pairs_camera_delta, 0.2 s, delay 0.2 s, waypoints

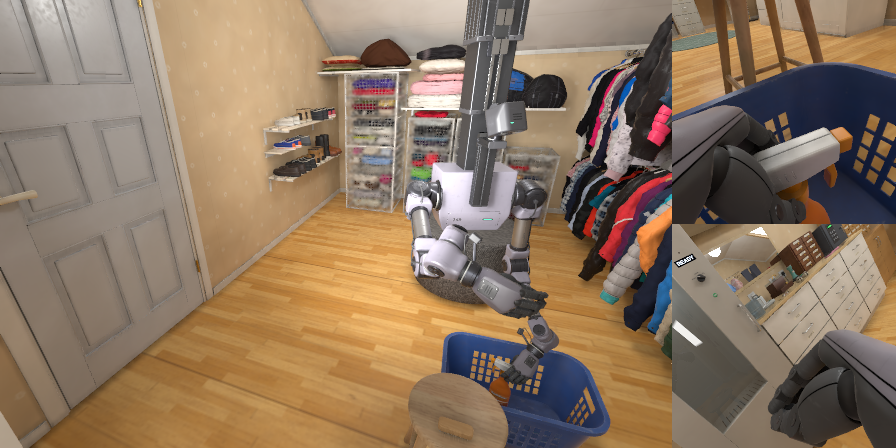R 458 161 738, 95 23 19, 9 39 -92, 0, tips 12 41 124, 21 50 125, 5 51 126, -11 51 122, -29 52 109. L 714 626 1380, -34 72 61, 61 -32 72, 24, tips 16 -27 124, 22 -67 126, 5 -65 125, -12 -59 122, -31 -61 109. Base. Camera 1394, -2 -92 -40

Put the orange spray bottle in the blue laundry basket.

R: position x=+0 y=+0 z=-1 thumb thumb_x=+0 thumb_y=+3 thumb_z=-1 index index_x=+0 index_y=-1 index_z=+0 middle middle_x=+0 middle_y=-2 middle_z=-1 ring ring_x=+0 ring_y=+0 ring_z=+0 little little_x=+0 little_y=+1 little_z=+0 | L: position x=+1 y=+51 z=+17 rotation rx=-0.1 ry=+0.2 rz=-0.3 grip=-15 thumb thumb_x=+7 thumb_y=-40 thumb_z=-18 index index_x=-2 index_y=+28 index_z=-11 middle middle_x=+0 middle_y=+14 middle_z=-6 ring ring_x=+0 ring_y=+0 ring_z=+0 little little_x=+0 little_y=-1 little_z=+0 | base forward=+0 left=+0 turn_left=+0.0
